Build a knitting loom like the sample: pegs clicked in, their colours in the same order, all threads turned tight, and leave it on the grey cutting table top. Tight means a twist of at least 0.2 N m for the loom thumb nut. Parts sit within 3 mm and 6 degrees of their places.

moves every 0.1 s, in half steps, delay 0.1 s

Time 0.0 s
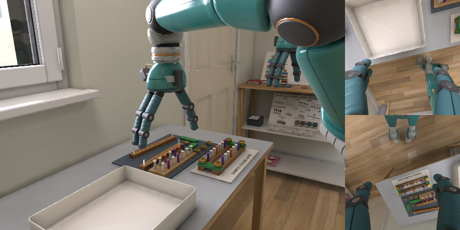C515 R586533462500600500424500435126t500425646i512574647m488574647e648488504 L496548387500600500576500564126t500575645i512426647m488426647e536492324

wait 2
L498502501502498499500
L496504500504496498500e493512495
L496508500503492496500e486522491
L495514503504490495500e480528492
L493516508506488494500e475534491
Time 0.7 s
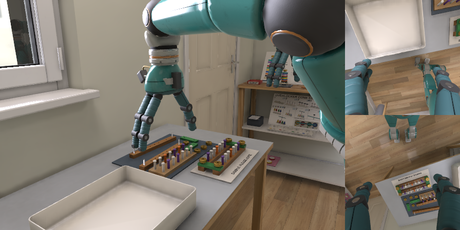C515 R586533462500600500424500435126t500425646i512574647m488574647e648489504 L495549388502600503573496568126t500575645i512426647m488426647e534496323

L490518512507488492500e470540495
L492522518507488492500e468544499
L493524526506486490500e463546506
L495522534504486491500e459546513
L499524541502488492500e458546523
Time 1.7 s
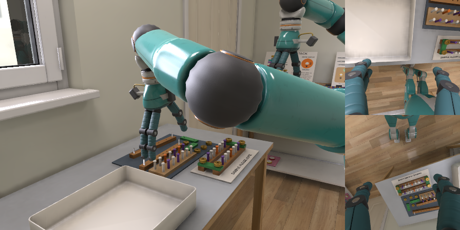C515 R586533462500600500424500435126t500425646i512574647m488574647e648488504 L495559409514599510555484582126t500575645i512426647m488426647e513517335

L515490567492494506500e473498564
L515488562491496509500e477496564
L515484553493496508500e484492556
L514482547494496510500e491486550
L513480541494496510500e494486544
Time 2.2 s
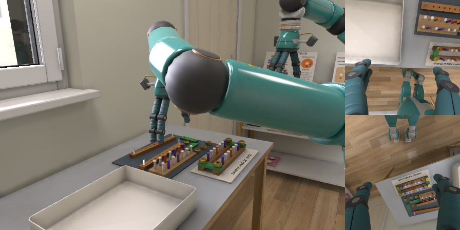C515 R586533462500600500424500435126t500425646i512574647m488574647e647489504 L499555424507600503552494585126t500575645i512426647m488426647e508515352

L511482533496496509500e497484538
L509486525498498508500e501482527
L507490517498498505500
L505494509499498503500
L502498504499500503500
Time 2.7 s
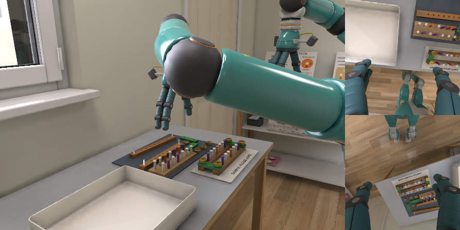C515 R586533462500600500424500435126t500425646i512574647m488574647e648488504 L501552430501600500550500587126t500575645i512426647m488426647e507512359

hold
hold
R516504512t500507500i500493500m500493500 L500486500
R534510525t500512500i500488500m500488500 L500474500
R555514539t500511500i500489500m500489500 L501470502
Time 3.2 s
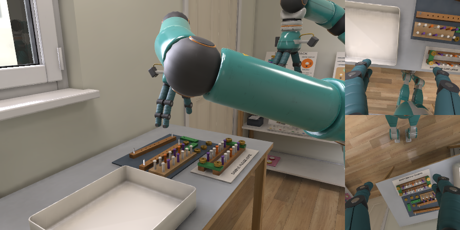C515 R590534465500600500424500435118t500432646i512567647m488567647e651490507 L501549431500600500550500586126t500575645i512426647m488426647e507511359

R568518548t500509499i500490499m500490499 L500474500
R577520554t500507500i500489500m500489500e588522530 L500486500
R578522558t500506500i500489500m500489500e595524524 L500496500499500498500
R577522556t500506500i500488500m500488500e596528519
R579522555t500507500i500489500m500489500e597530512
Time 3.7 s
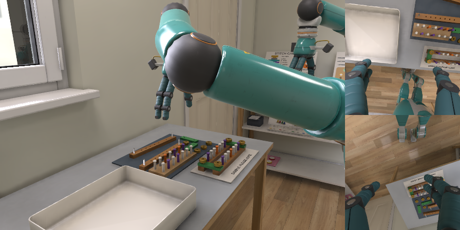C515 R610539480499600500424499435089t500444646i512550647m488550647e676497515 L501545431500600500550500586126t500575645i512426647m488426647e508511360

R580520557t500507500i500489500m500489500
R578520558t500508500i500488500m500488500
R577522556t500508500i500488500m500488500
R577520556t500509500i500488500m500488500
R577520556t500509500i500488500m500488500
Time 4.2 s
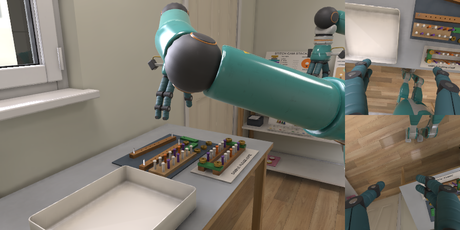C515 R632545496499600500424499435060t500455646i512533647m488533647e703506513 L501545431501600500550500586126t500575645i512426647m488426647e508510360

R579522555t500510500i500495500m500495500
R576520553t500512500i500494500m500494500
R570518551t500512500
R555514539t500505500i500498500m500498500
R536510526t500508498i500492498m500492498
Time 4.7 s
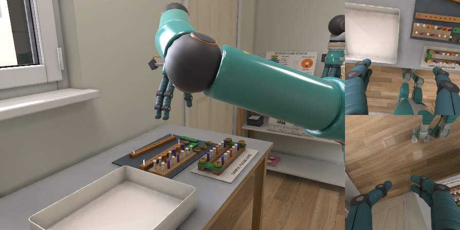C515 R651550510499600500424499435036t500471646i512524647m488524647e723513503 L501545431500600500550500586126t500575645i512426647m488426647e508510360

R516506514t500504500i500499500m500499500
Rt500507498i500495499m500495499
R500500500t500513497i500492498m500492498
Rt500501500i500502500m500502500
hold
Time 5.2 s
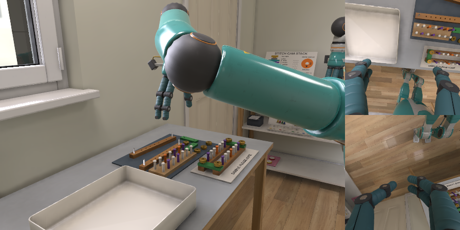C515 R653551512500600500424500435018t500482644i512517645m488517645e725514502 L501545431500600500550500586126t500575645i512426647m488426647e508510360

Rt500494502 B506497499
Ri500503501m500503501 B516491498
B526484497
B536479496
B544474495
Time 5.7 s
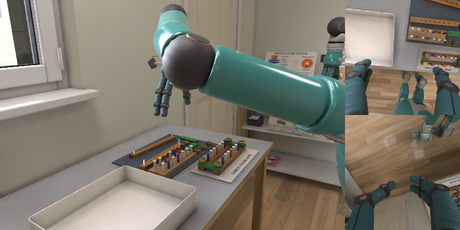C515 R653551523500600500423500436030t500476645i512523647m488523647e724514513 L499545444500600500551500586126t500575645i512426647m488426647e505510374

B550471494
B553468494
B554468494
B553469493
B550471494
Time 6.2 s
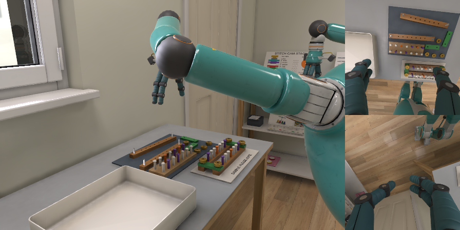C515 R650551557500600500422500438030t500476645i512523647m488523647e722514544 L495545481500600500553500585126t500575645i512426647m488426647e500510410

B543474495
R501498497 B536478496
B527484496
B517490498
hold
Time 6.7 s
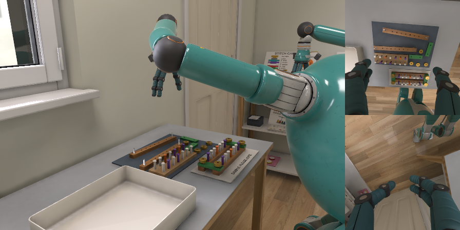C515 R650551578500600500421500439030t500476645i512523647m488523647e721514564 L493546504500600499555500584126t500575645i512426647m488426647e497510433

hold
hold
hold
hold
hold
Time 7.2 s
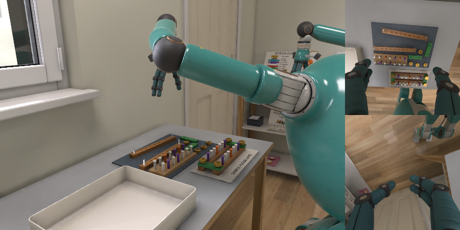C515 R650551577500600500421500439030t500476645i512523647m488523647e721514564 L493546503500600500554500584126t500575645i512426647m488426647e497510433

hold
hold
L499518498500516500500t500492500i500509500m500509500
L497538495500536500500t500488500i500512500m500512500
L495558491500558500500t500489500i500511500m500511500
L494574490500572500500t500491500i500511500m500511500
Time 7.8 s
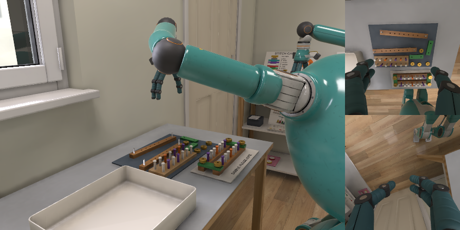C515 R650551577500600500421500439030t500476645i512523647m488523647e721514564 L493551503500600500569500572113t500566646i512436647m488436647e496513431

L494582490502580499500t500493500i500511500m500511500
L494582490502582499500t500494500i500511500m500511500
L496584489500582500500t500494500i500511500m500511500
L496584489500582500500t500494500i500511500m500511500e499514487
L493584488500584500500t500493500i500511500m500511500
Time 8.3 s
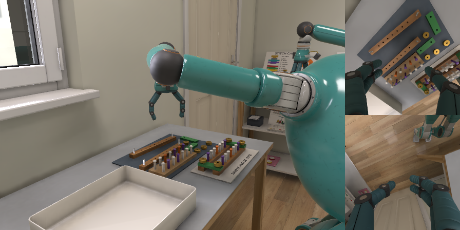C515 R650551577500600500421500439030t500476645i512523647m488523647e721514564 L491574500500600500600500504086t500555646i512452647m488452647e495519426

L494580490502580499500t500492500i500511500m500511500
L497574490500564500500t500491500i500512500m500512500
L496560493500546500500t500491500i500512500m500512500
L498540497500526500500t500491500i500512500m500512500
L499522498t500491500i500506500m500506500
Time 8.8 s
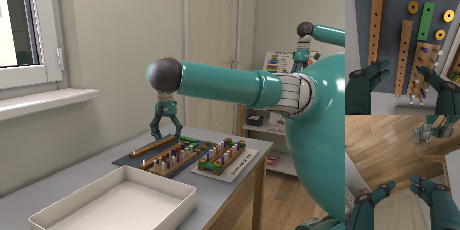C515 R650551577500600500421500439030t500476645i512523647m488523647e721514564 L490594498500600500585500447057t500543646i512469647m488469647e494524424

L500510500t500489500i500506500m500506500
Lt500488500
L500502500t500497499i500504499m500504499
Lt500488496i500510497m500510497
Lt500497499i500501499m500501499
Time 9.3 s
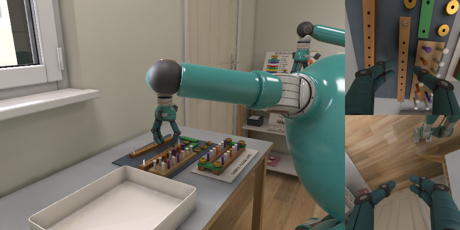C515 R650551577500600500421500439030t500476645i512523647m488523647e721514564 L490596498500600500584500446036t500530646i512477646m488477646e494524424

Lt500490498i500505499m500505499
Lt500500501i500495501m500495501
Lt500501501i500496501m500496501
L500502500
L501514497
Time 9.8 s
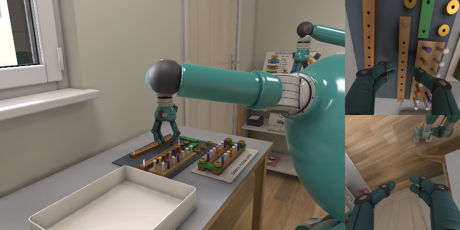C515 R650551577500600500421500439030t500476645i512523647m488523647e721514564 L490596498500600500584500446030t500524645i512477646m488477646e494524424

L502528496
L501536497
L499538498
L500530500
L500522500
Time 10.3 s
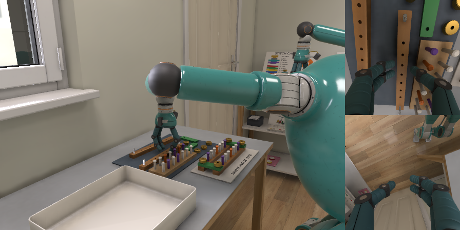C515 R650551577500600500421500439030t500476645i512523647m488523647e721514564 L490604497500600500584500446031t500525645i512477646m488477646e494527425

hold
hold
hold
Lt500496500i500504500m500504500
hold
Li500504500m500504500
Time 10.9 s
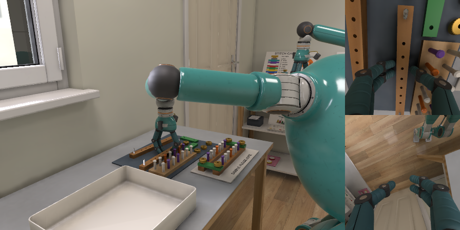C515 R650551577500600500421500439030t500476645i512523647m488523647e721514564 L490606497500600500584500446028t500523645i512478646m488478646e494528425

Lt500496500i500504500m500504500
Li500504500m500504500
Lt500499500i500501500m500501500
Lt500494498i500505498m500505498
Lt500486494i500511496m500511496
Lt500480491i500516494m500516494
hold
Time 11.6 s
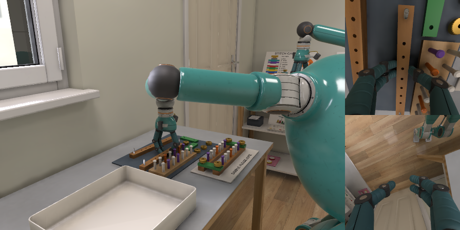C515 R650551577500600500421500439030t500476645i512523647m488523647e721514564 L490606497500600500584500446019t500518644i512482646m488482646e494528425

L498498504t500481492
L492496510500502500500
L489494513500504500500
L491496512500504500500
hold
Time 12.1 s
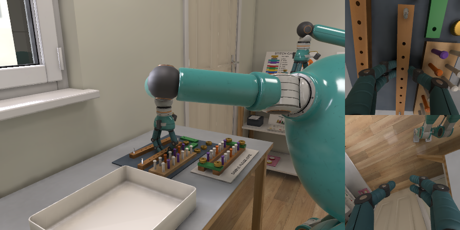C515 R650551577500600500421500439030t500476645i512523647m488523647e721514564 L488605499500600500583500444018t500518644i512482646m488482646e493528427

L498500504
hold
hold
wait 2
L500504500
L498506501
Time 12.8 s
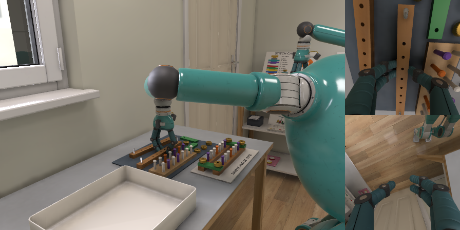C515 R650551577500600500421500439030t500476645i512523647m488523647e721514564 L488606500500600500583500444018t500518644i512482646m488482646e493528428

hold
L500502500
hold
hold
Lt500486495i500512496m500512496
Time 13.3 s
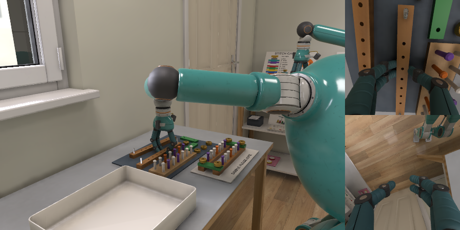C515 R650551577500600500421500439030t500476645i512523647m488523647e721514564 L488606500500600500583500444018t500518644i512482646m488482646e493529428

Lt500495499i500504499m500504499
Lt500501500i500499500m500499500
Lt500502500i500498500m500498500
Lt500502500i500497500m500497500
hold
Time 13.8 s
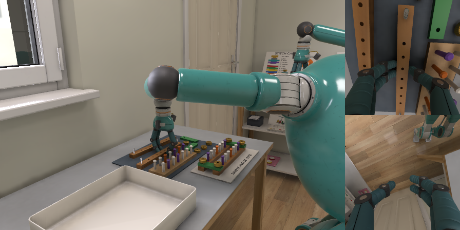C515 R650551577500600500421500439030t500476645i512523647m488523647e721514564 L488606500500600500583500444024t500521645i512480646m488480646e493529428

hold
Lt500501500i500499500m500499500
Lt500502500i500499500m500499500
Lt500502500i500499500m500498500
Lt500502500i500499500
Li500499500
hold
L500496500t500505500i500495500m500495500
L500480500e502486496
L499458503
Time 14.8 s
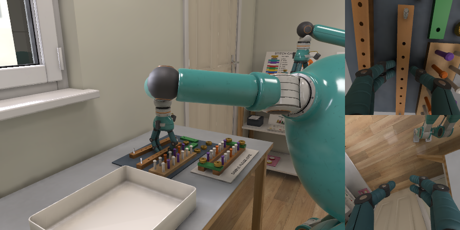C515 R650551577500600500421500439030t500476645i512523647m488523647e721514564 L488605500500600500583500444034t500526645i512475646m488475646e493528428

L493436511500502500500
L484428524500504500500
L470450551500508500500
L457484572500512500500
L458508567500512500500
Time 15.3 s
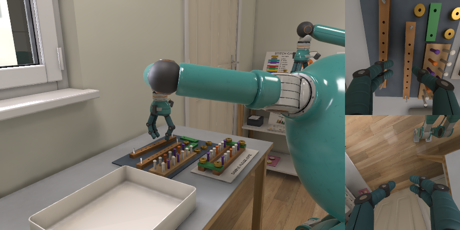C515 R650551577500600500421500439030t500476645i512523647m488523647e721514564 L483591508500600500580500440039t500528645i512473646m488472646e493526437

L469518549500508500500
L484518524e498506529
L495514508
hold
L500504500
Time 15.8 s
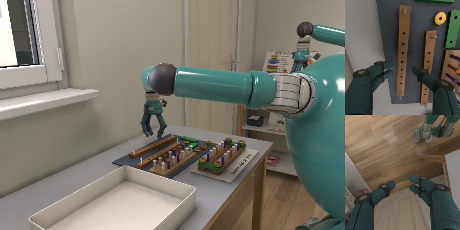C515 R650551577500600500421500439030t500476645i512523647m488523647e721514564 L477595517500600500577500436039t500528645i512473646m488472646e493529445

hold
L499502498
hold
hold
hold
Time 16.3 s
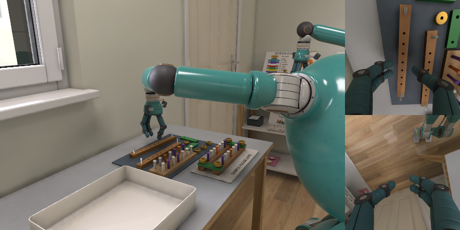C515 R650551577500600500421500439030t500476645i512523647m488523647e721514564 L477595517500600500577500436039t500528645i512473646m488472646e493529444

L502516499
L501532497
L501540497
L500540500500502500500
L500534500
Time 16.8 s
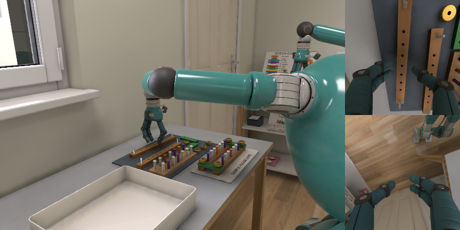C515 R650551577500600500421500439030t500476645i512523647m488523647e721514564 L477603517500600500577500436039t500528645i512473646m488472646e492532445

L500522500
L500512500
hold
L500500500
hold
Lt500497500i500503500m500504500
Lt500496500i500504500
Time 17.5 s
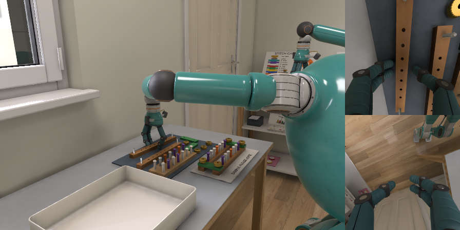C515 R650551577500600500421500439030t500476645i512523647m488523647e721514564 L477606517500600500577500436038t500528645i512473646m488473646e492533445

Li500504500m500504500
Lt500496500i500504500m500504500
Lt500496500i500504500m500504500
Li500504500m500504500
Lt500496500i500504500m500504500
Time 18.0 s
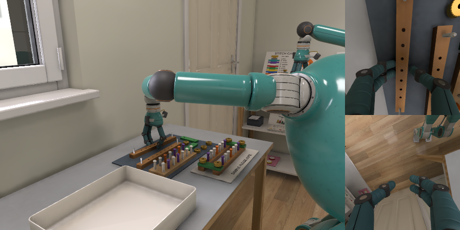C515 R650551577500600500421500439030t500476645i512523647m488523647e721514564 L477606517500600500577500436025t500522645i512479646m488479646e492533445

Li500504500m500504500
Lt500496500i500504500m500504500
Lt500500501i500501500m500501500
Lt500492497i500506498m500506498
Lt500484494i500512496m500511496
L499500498t500479491i500516494m500516494
L497496490500498500500t500481491
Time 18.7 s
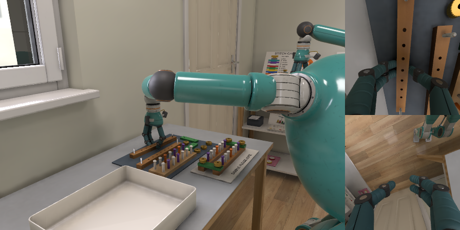C515 R650551577500600500421500439030t500476645i512523647m488523647e721514564 L477606517500600500577500436019t500518645i512482646m488482646e492533445

L494492478500494500500t500480491i500517494m500517494
L490494464500492500500
L487498454500490500500
L488500456500490500500
L490500464500492500500
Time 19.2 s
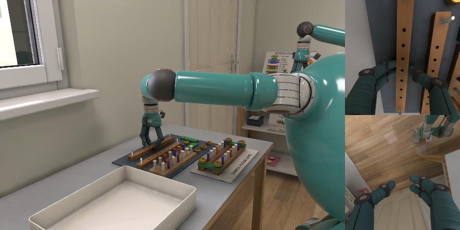C515 R650551577500600500421500439030t500476645i512523647m488523647e721514564 L475605508500600500581500441018t500517645i512482646m488482646e492531436

L493498476
L496500486
hold
L499500498
L500498500500498500500
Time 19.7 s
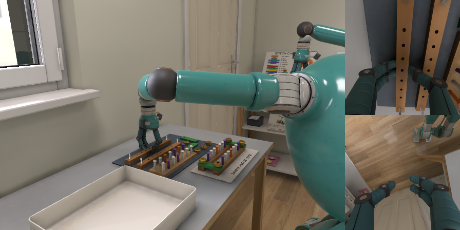C515 R650551577500600500421500439030t500476645i512523647m488523647e721514564 L473605503500600500582500443018t500517645i512482646m488482646e492530433

hold
L500500500
hold
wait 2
L500504500
L498506501
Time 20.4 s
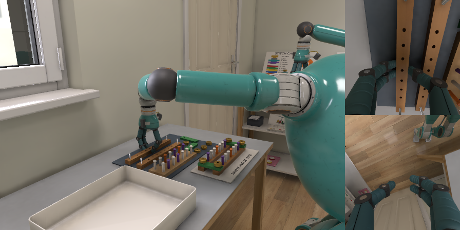C515 R650551577500600500421500439030t500476645i512523647m488523647e721514564 L473606503500600500583500444018t500517645i512482646m488482646e492531433

L498504501
L500502500
L502500499500502500500
hold
hold
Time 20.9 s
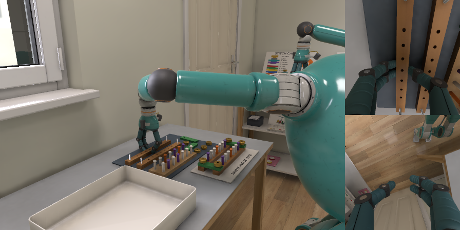C515 R650551577500600500421500439030t500476645i512523647m488523647e721514564 L473606503500600500582500443018t500517645i512482646m488482646e492531433

Lt500486494i500513495m500513495
Lt500495499i500505499m500504499
Lt500501500i500499500m500499500
Lt500502500i500498500m500498500
Lt500502499i500496500m500497500
Lt500502500m500497500
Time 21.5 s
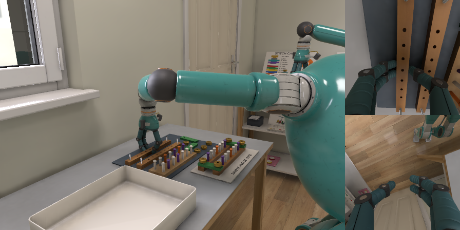C515 R650551577500600500421500439030t500476645i512523647m488523647e721514564 L473606503500600500582500443024t500520645i512480647m488480647e492531433

Lt500502500
Lt500501500
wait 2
L500480500t500505500i500495500m500495500
L501456502500498500500t500506500
L507434508500492500500
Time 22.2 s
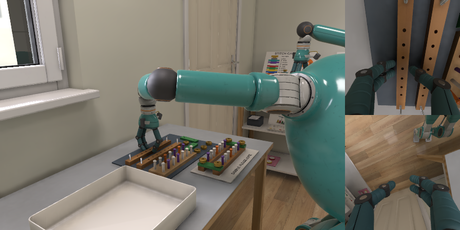C515 R650551577500600500421500439030t500476645i512523647m488523647e721514564 L473602503500600500583500444034t500525645i512475647m488475647e492529432

L517426518500484500500i500498500e503472510
L539450538500458500500m500499500e502478527
L563484558500432500500t500501501
L576500569500422500500
L578500572500420500500
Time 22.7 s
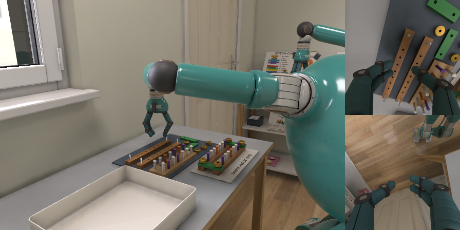C515 R650551577500600500421500439030t500476645i512523647m488523647e721514564 L486591515500600500599500486039t500528646i512473647m488473647e493526441

L577500571500420500500
L577500571500418500500
L577500571500418500500e514496575
L572500567501424502500
L557508552501440502500
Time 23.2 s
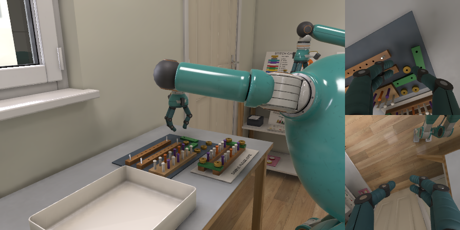C515 R650551577500600500421500439030t500476645i512523647m488523647e721514564 L507591535500600500582500558039t500529646i512473647m488473647e496526461

L538518533502458499500
L519518517502478499500
L506516506
hold
L500504500500500500500
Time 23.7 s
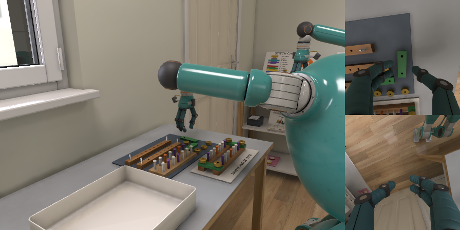C515 R650551577500600500421500439030t500476645i512523647m488523647e721514564 L512595539500600500569500573039t500529646i512473647m488473647e498528467

hold
hold
hold
L499516498500496500500
L499534498500490500500
L499542498
